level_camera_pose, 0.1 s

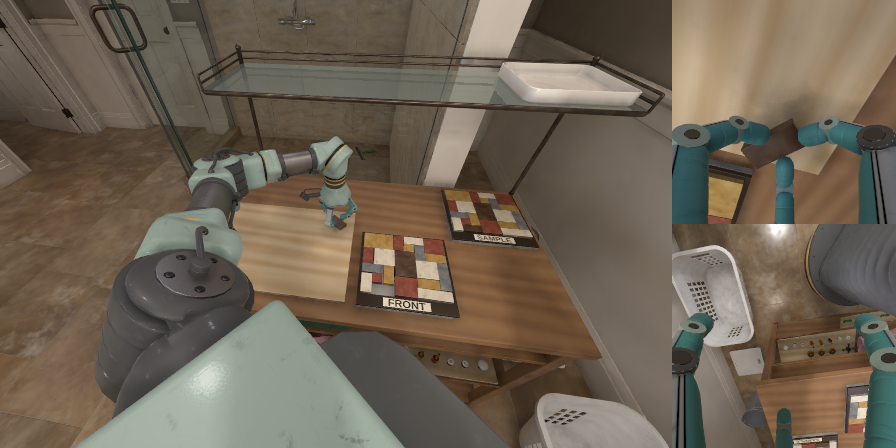R 430 388 -43, 0 100 0, -68 0 73, 142, tips 0 -82 147, 71 41 147, -71 41 147. L -4 581 581, 0 100 0, -66 0 75, 31, tips 0 23 132, 21 -11 133, -21 -11 132. Base. Head 47 46. Camera 623, 0 72 70, 100 0 0
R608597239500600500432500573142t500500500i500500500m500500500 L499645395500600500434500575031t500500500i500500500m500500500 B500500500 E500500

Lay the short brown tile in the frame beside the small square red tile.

L504642387500600500462500593016t500499499i495502497m506502497
